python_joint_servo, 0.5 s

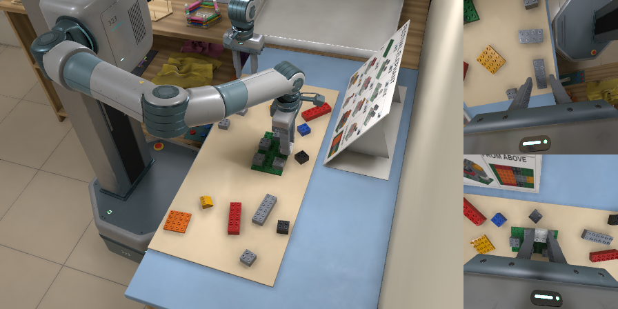R joints 96 18 -106 83 -83 76 60, 671 -63 78, 1 0 -100, 5 -100 0, 30. L joints 87 47 -97 137 82 -85 3, 419 193 70, 0 0 -100, -100 -3 0, 46. Torso joints 646. Camera 1011 -942 1142, -34 56 -76, 90 43 -8
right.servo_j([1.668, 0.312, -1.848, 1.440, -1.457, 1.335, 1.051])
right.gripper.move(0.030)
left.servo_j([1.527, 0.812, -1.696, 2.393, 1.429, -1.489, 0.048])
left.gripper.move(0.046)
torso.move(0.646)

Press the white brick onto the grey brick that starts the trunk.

right.servo_j([1.644, 0.201, -1.848, 1.537, -1.491, 1.314, 1.211])
right.gripper.move(0.000)
